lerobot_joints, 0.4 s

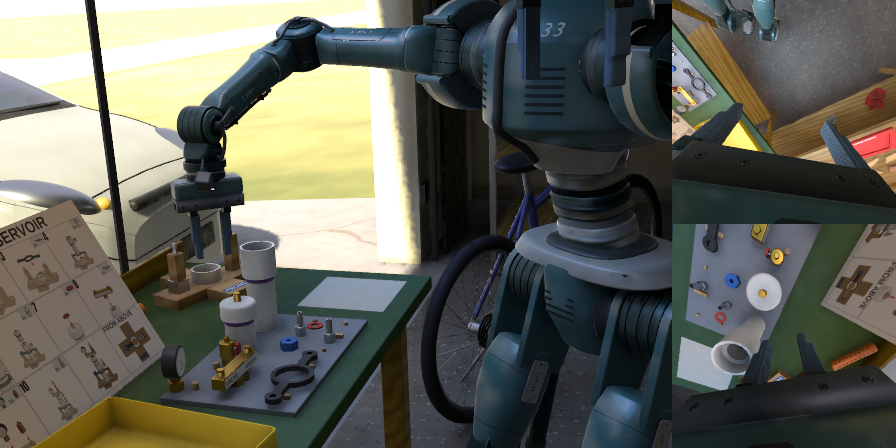R joints 101 61 -120 93 -85 69 -51, 471 -363 168, 1 1 -100, 99 -15 1, 36. L joints 143 68 -102 118 -53 113 -124, 300 292 482, 0 0 -100, 0 100 0, 110. Torso joints 463. Base. Camera 932 961 579, -45 -85 -26, -88 48 -6
{"right_j1.pos": 100.7, "right_j2.pos": 60.5, "right_j3.pos": -119.6, "right_j4.pos": 93.1, "right_j5.pos": -85.3, "right_j6.pos": 68.9, "right_j7.pos": -50.9, "right_grip.pos": 32, "left_j1.pos": 143.4, "left_j2.pos": 67.7, "left_j3.pos": -102.2, "left_j4.pos": 118.3, "left_j5.pos": -53.3, "left_j6.pos": 112.5, "left_j7.pos": -124.0, "left_grip.pos": 100, "t1.pos": 462.9, "forward.pos": 0.0, "left.pos": 0.0, "turn_left.pos": 0.0}

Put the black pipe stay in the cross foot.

{"right_j1.pos": 97.4, "right_j2.pos": 47.0, "right_j3.pos": -117.5, "right_j4.pos": 96.8, "right_j5.pos": -86.9, "right_j6.pos": 66.8, "right_j7.pos": -17.3, "right_grip.pos": 32, "left_j1.pos": 143.4, "left_j2.pos": 67.8, "left_j3.pos": -102.3, "left_j4.pos": 118.3, "left_j5.pos": -53.4, "left_j6.pos": 112.5, "left_j7.pos": -124.0, "left_grip.pos": 100, "t1.pos": 463.4, "forward.pos": -0.3, "left.pos": 0.0, "turn_left.pos": 0.0}
